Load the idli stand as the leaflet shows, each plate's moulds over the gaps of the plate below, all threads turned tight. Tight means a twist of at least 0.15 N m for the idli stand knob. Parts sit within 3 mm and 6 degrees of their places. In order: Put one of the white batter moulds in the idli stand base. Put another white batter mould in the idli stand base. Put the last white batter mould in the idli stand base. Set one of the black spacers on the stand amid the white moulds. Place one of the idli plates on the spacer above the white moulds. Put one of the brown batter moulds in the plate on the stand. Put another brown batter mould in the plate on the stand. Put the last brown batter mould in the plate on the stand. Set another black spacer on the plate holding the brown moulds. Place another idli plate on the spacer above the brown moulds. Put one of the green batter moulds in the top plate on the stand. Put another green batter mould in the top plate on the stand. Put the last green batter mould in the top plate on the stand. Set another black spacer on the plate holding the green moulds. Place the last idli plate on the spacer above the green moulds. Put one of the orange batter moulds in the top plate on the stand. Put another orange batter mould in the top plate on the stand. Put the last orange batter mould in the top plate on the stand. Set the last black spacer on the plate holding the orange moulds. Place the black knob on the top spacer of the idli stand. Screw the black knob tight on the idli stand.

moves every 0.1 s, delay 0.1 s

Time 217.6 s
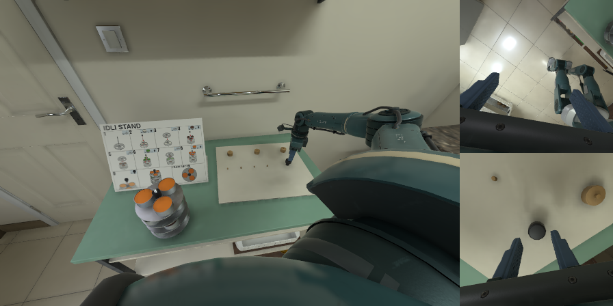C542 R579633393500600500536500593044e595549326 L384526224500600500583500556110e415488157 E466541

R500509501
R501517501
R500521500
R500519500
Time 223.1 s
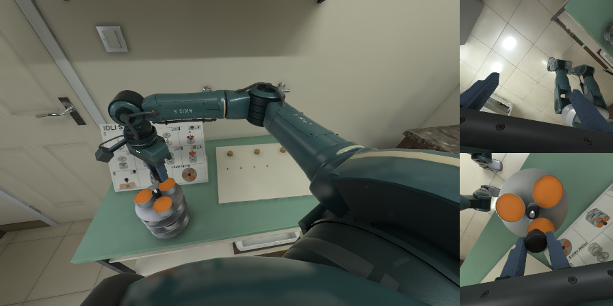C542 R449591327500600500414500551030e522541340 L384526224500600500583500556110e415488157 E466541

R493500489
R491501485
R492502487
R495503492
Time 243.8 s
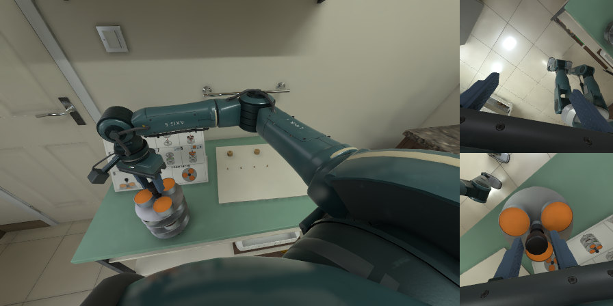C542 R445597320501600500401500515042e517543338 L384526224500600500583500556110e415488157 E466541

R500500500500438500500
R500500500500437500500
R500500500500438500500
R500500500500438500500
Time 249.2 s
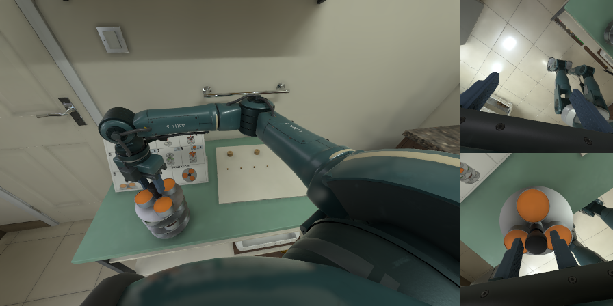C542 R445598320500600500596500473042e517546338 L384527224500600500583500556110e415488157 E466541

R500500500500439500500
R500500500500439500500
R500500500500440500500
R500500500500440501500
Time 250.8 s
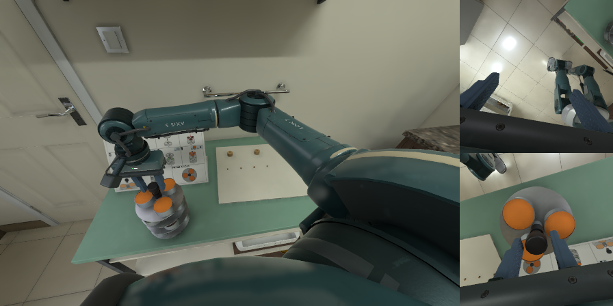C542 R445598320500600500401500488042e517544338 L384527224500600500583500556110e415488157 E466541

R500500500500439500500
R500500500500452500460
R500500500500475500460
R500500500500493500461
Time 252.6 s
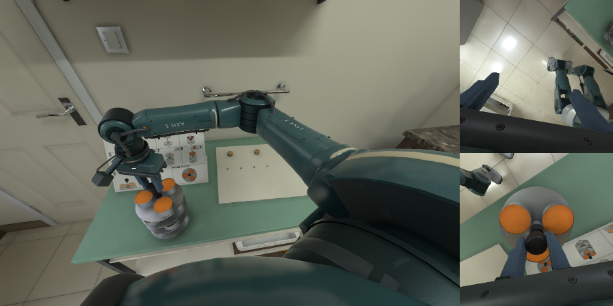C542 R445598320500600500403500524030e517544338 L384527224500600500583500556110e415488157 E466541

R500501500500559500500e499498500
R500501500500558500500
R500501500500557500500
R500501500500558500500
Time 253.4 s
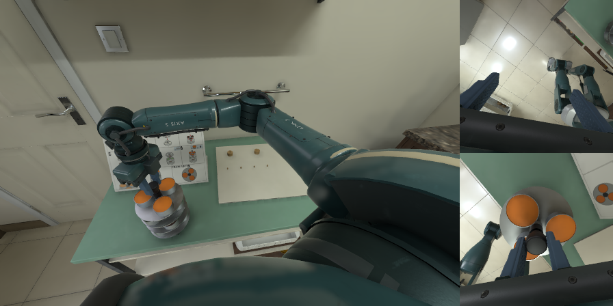C542 R445597320500600500533500594030e517544338 L384526224500600500583500556110e415488157 E466541

R500501500500557500500
R500501500500558500500
R500501500500554500500
R500501500500535500500
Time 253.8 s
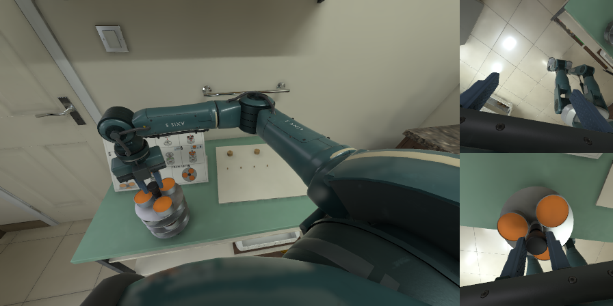C542 R445597320500600500588500548030e517545338 L384526224500600500583500556110e415488157 E466541

R500501500500514500500
hold
hold
R500501500500509500500
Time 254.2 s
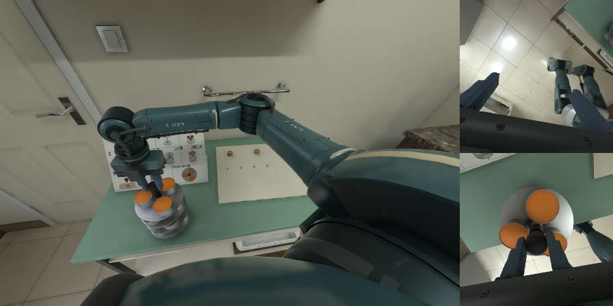C542 R445597320500600500600500509030e517545338 L384526224500600500583500556110e415488157 E466541

R500501500500519500500
R500501500500523500500
R500501500500523500500
R500501500500524500500
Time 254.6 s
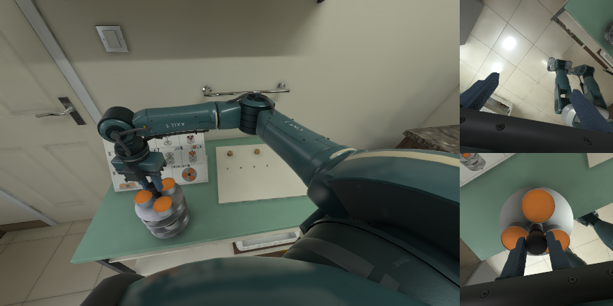C542 R445597320500600500599500488030e517545338 L384526224500600500583500556110e415488157 E466541

R500501500500524500500
R500501500500524500500
R500501500500523500500
R500501500500514500500
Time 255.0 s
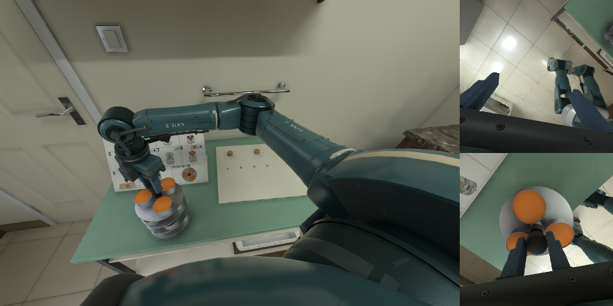C542 R445597320500600500589500455030e517546338 L384526224500600500583500556110e415488157 E466541

R500501500500506500500
hold
hold
R500501500500501500520
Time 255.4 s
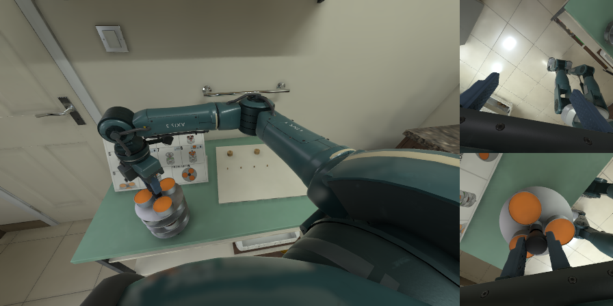C542 R445597320500600500583500445030e517546338 L384526224500600500583500556110e415488157 E466541

hold
hold
hold
R500499500
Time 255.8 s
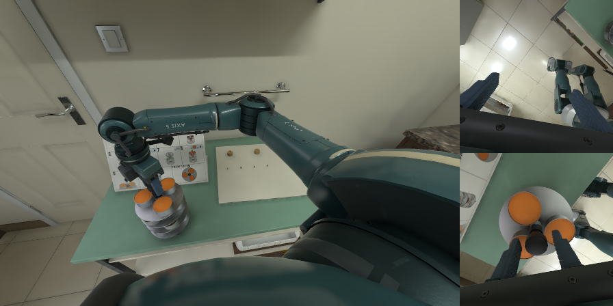C542 R445597320500600500583500444050e517546338 L384526224500600500583500556110e415488157 E466541

R500492500
R501484500500498500507
R503476499502493499500
R506473498505486497507
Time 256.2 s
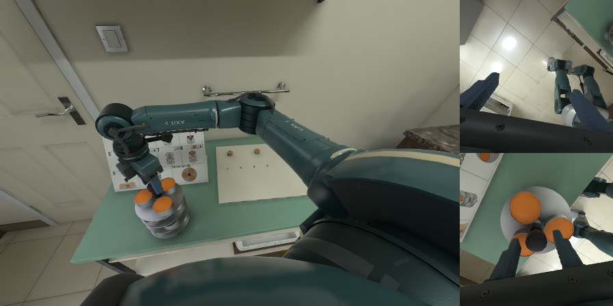C542 R445594320500600500583500445052e517545338 L384526224500600500583500556110e415488157 E466541

R510480498508478496500
R513492498510472496500
R514498499512469497500
R513499499512468498504
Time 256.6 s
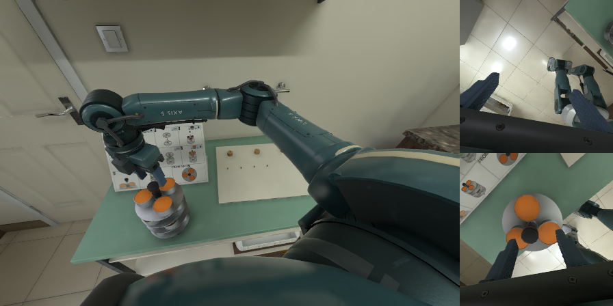C542 R449587319503599511596500471059e517539338 L384526224500600500583500556110e415488157 E466541

R512498499512468499500
R511498498513468500500
R511498497513468502500
R511498497512468504503
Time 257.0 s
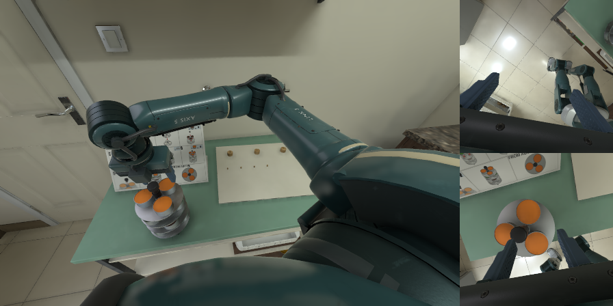C542 R454586319495596529599500517063e522535340 L384526224500600500583500556110e415488157 E466541

R510498497511469505500
R509497496510468506500
R509498495509468507500e537498506
R509497494509468508504
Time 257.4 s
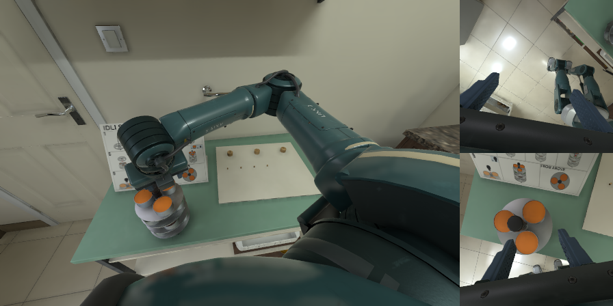C542 R458585317473589537580500559066e532534342 L384526224500600500583500556110e415488157 E466541

R509497493508469510500
R508498493506471510500
R506498495504478507500
R504498496502486505500
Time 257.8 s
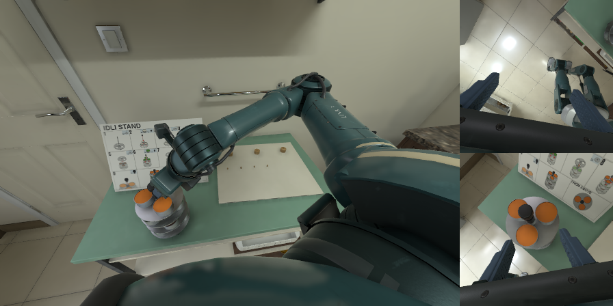C542 R461584314447580529547500588070e551536343 L384526224500600500583500556110e415488157 E466541

R501499497501493502500
hold
hold
hold
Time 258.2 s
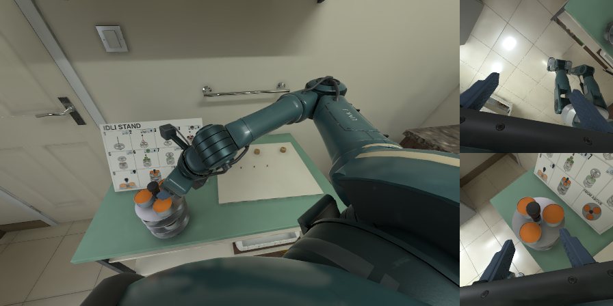C542 R462583313440577523535499594070e557538343 L384526224500600500583500556110e415488157 E466541

hold
hold
hold
hold
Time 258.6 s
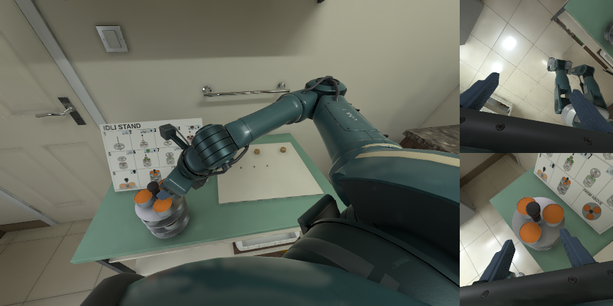C542 R462583313440577523535499594070e557537343 L384526224500600500583500556110e415488157 E466541

hold
hold
hold
hold
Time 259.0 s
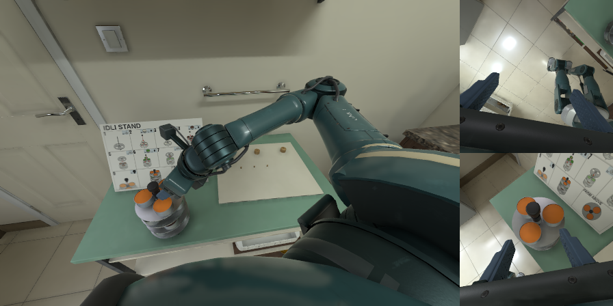C542 R462583313440577523535499594070e557537343 L384526224500600500583500556110e415488157 E466541

done
